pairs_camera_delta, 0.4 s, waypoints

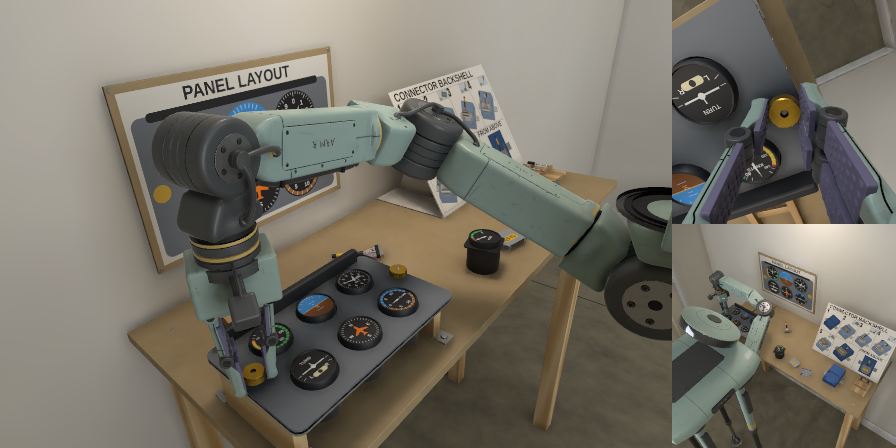R -93 158 496, 7 89 45, -94 22 -27, 24. Base. Camera 459, -7 -89 -45

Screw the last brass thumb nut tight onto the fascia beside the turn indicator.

position x=+0 y=+2 z=-1 rotation rx=+4.2 ry=+50.4 rz=+25.6 grip=-10 | base forward=+0 left=+0 turn_left=+0.0
